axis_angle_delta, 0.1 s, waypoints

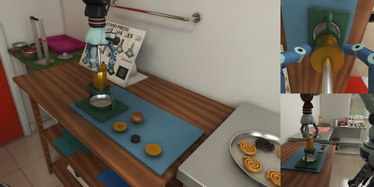R 514 80 999, -1 1 -100, -78 62 1, 66, tips 0 -41 146, 36 20 146, -35 20 147. Base. Camera -71 -401 1312, 77 40 -50, 48 -88 4

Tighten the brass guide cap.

position: 0.0 0.0 0.0; rotation: 0.00 0.00 1.00 15.5; gripper: 6.5; thumb: 0.0 0.1 0.0; index: -0.1 0.0 0.0; middle: -0.1 0.0 0.0
base: 0.0 0.1 0.0
